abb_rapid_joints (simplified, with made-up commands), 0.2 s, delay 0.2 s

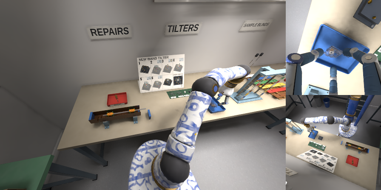R joints 36 52 -48 59 36 83 -72, 368 -496 920, 0 0 -100, 100 -6 0, 52, tips 0 -34 146, 29 17 147, -29 17 147. Torso joints 435. Base. Head -11 46. Camera 19 135 1461, 68 -14 -72, -20 -98 0
MoveAbsJ [36.2,51.6,-47.7,58.9,35.7,82.6,-72.5], v10, fine, tool0;
g_MoveTo 51.6;
Set_thumb [0.0,-34.1,146.5];
Set_index [29.1,16.7,146.9];
Set_middle [-29.2,16.9,146.8];
Set_torso [434.6];
Set_base [0.0,0.0,0.0];
Set_head [-11.4,45.7];

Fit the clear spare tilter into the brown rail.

MoveAbsJ [36.8,54.0,-46.8,60.2,36.8,79.3,-73.7], v150, fine, tool0;
g_MoveTo 51.3;
Set_thumb [0.0,-34.2,146.4];
Set_index [29.0,16.6,146.8];
Set_middle [-29.2,17.0,146.8];
